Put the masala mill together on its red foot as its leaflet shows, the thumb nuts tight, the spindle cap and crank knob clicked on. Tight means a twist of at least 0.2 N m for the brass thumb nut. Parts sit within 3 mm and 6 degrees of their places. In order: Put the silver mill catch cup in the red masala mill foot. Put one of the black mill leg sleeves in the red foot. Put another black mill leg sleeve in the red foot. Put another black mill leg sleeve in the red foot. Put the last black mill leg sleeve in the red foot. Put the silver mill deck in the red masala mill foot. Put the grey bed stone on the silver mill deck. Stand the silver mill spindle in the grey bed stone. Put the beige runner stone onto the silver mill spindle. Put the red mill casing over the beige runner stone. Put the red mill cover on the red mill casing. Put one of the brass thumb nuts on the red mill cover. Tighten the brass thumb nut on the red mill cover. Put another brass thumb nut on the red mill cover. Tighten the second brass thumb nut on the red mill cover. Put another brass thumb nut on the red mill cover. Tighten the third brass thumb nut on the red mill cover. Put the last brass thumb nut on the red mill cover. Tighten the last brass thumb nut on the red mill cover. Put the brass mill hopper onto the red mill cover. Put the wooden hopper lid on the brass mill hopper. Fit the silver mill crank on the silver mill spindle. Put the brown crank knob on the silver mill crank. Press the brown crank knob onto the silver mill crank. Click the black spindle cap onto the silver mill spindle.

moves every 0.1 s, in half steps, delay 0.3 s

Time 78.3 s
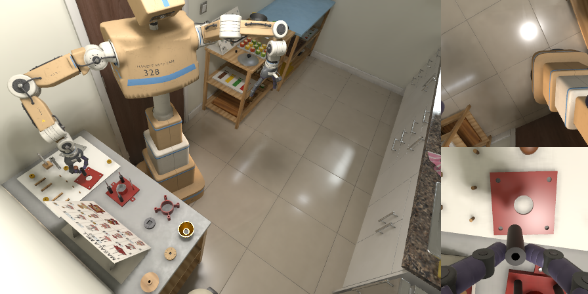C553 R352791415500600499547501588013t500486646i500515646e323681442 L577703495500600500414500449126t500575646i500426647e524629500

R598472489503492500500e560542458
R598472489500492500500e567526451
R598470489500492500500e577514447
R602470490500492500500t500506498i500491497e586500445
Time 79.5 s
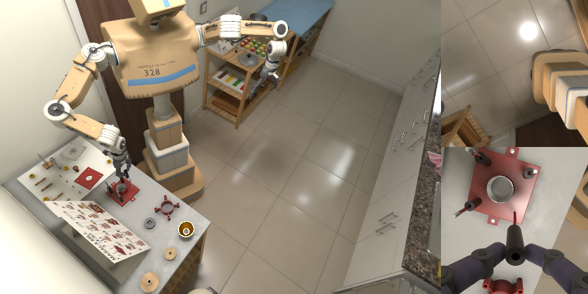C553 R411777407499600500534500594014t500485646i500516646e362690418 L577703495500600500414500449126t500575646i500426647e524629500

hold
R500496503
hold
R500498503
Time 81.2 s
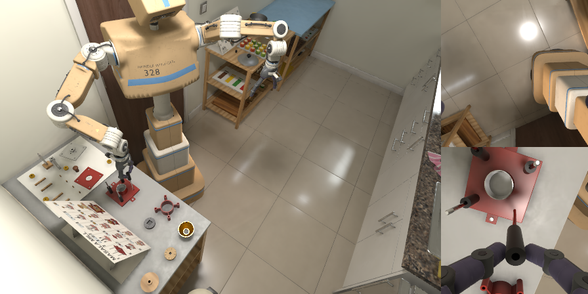C553 R412782407500600500534500594014t500485646i500516646e365688416 L577703495500600500414500449126t500575646i500426647e524628500

R500562503t500506498i500491497
R500560503t500507498i500490497
R500560503t500508498i500488496
R499558501t500509497i500487495
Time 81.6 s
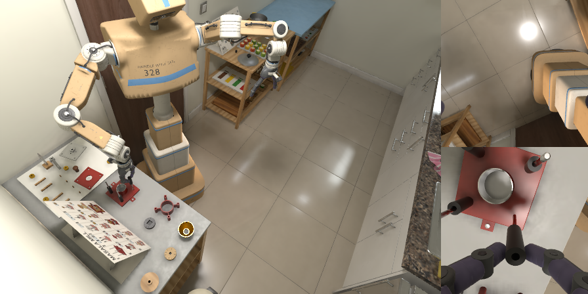C553 R412794407499600500534500594014t500485646i500515646e368694418 L577703495500600500414500449126t500575646i500426647e524628500

R499546501
R499536504
R499516504
R500502503t500507497i500490496
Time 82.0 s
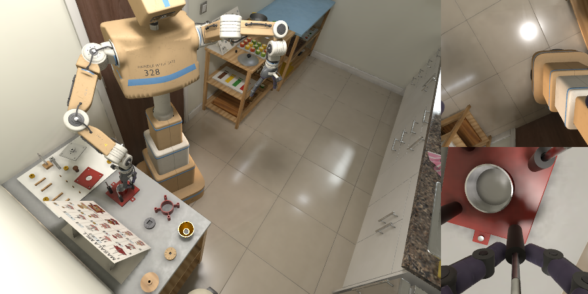C553 R412808407499600500534500594013t500486646i500515646e372702420 L577703495500600500414500449126t500575646i500426647e524628500

Rt500506498i500491497
Rt500504498i500495498
Rt500503499i500496499
Rt500501500i500499500
Rt500499500i500501500
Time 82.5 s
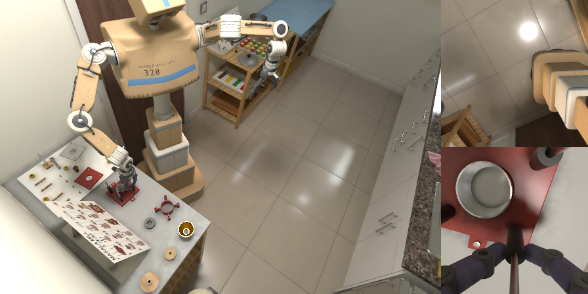C553 R412812407500600500534500594014t500485646i500516647e374705422 L577703495500600500414500449126t500575646i500426647e524628500

Rt500497500i500503500
Rt500495500i500505500
Rt500491500i500508500
Rt500493500i500506500
Rt500496500
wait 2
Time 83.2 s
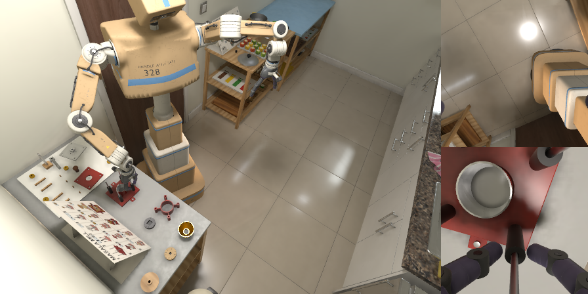C553 R412812407500600500534500594025t500479646i500520647e374705422 L577703495500600500414500449126t500575646i500426647e524629500

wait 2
R499474501t500499500i500501500
R499448501
R500426503
R499414504501498499500
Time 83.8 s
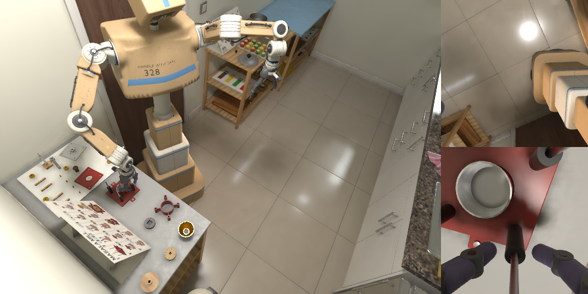C553 R412811407500600500534500594032t500475646i500524647e374705422 L577703495500600500414500449126t500575646i500426647e524628500

R490420507e476454484
R477438514
R459460526501500501500
R442476537
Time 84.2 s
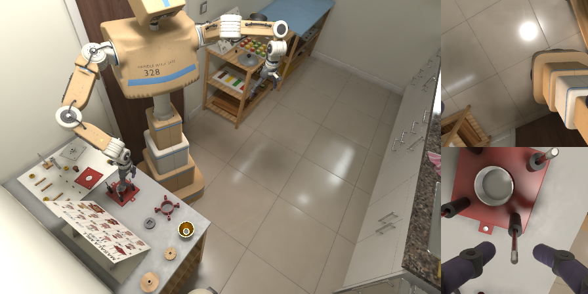C553 R412795407501600499533500594034t500474646i500525647e368697419 L577703495500600500414500449126t500575646i500426647e524628500

R424486546501498501500
R415490550
R409494555
R410498557
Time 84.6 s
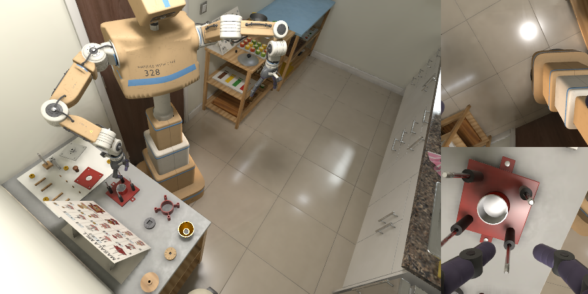C553 R402788413500600499533501594034t500474646i500525647e357691419 L577703495500600500414500449126t500575646i500426647e524629500

R413498554501498499500
R410498554
R409496555500498500500
R412496555
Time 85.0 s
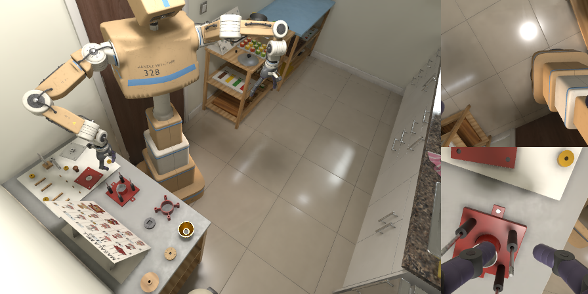C553 R382787424500600500532500595034t500474646i500525647e339687428 L577703495500600500414500449126t500575646i500426647e524629500

R410498554
R410498554500498500500
R409496555
R413496554
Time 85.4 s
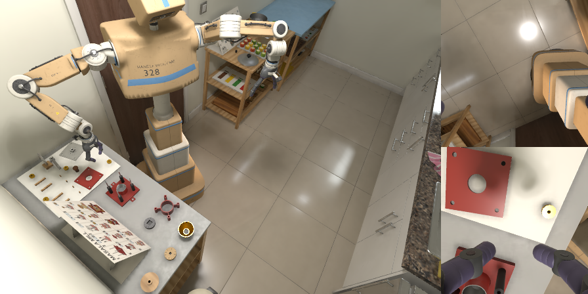C553 R362787436500600500531500595034t500474646i500525647e324679440 L576703495500600500414500449126t500575646i500426647e524629500

R412496555
R412496553500498500500e481464544
R410496554e487468535
R412498555e493476524
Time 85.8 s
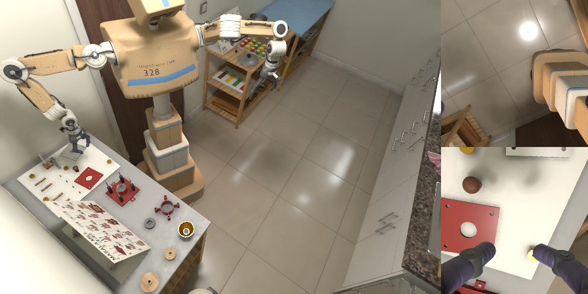C553 R342787447500600500530500595034t500474646i500525647e316668452 L577703495500600500414500449126t500575646i500426647e524629500

R412498555
R417496550e500488503
R434496542500498500500e506498486
R454496531e506506483
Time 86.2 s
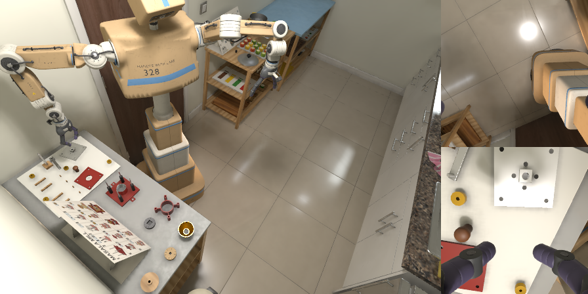C553 R322787458500600500529500596034t500474646i500525647e313661459 L577703495500600500414500449126t500575646i500426647e524629500

R476496518
hold
hold
hold
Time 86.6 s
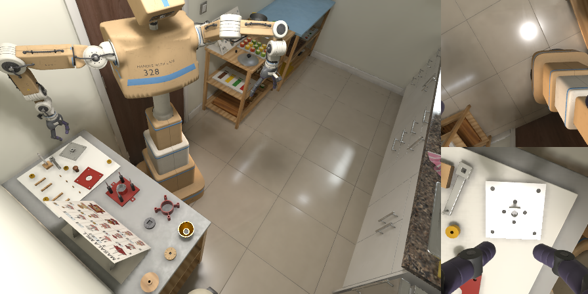C553 R309786466500600501528500596034t500474646i500525647e314661458 L577703495500600500414500449126t500575646i500426647e524629500

hold
R500498503
R501500504
hold
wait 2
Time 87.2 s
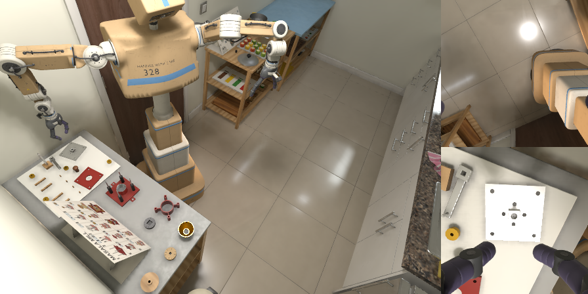C553 R309787466500600500528500596034t500474646i500525647e314661458 L577703495500600500414500449126t500575646i500426647e524629500

R501502501 L501502504
R501512501e506518486 L501514504e500516500
R500526503e509534480 L500528503e499532501
R501542504e507550482 L500542503e500544500
R501550501e506558483 L501550504e500548497
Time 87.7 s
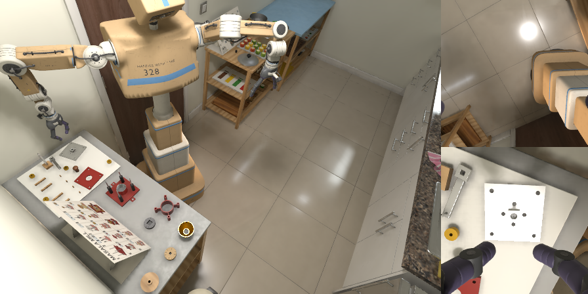C553 R309788466500600500528500596034t500474646i500525647e314662457 L577703495500600500414500449126t500575646i500426647e524629500

R500548503e504554487 L501548504e500546497
R500542503e504550490 L500544503e500544497
R500536503e503542494 L500538503e499540499
R501534504e503540494 L501536504e500540500
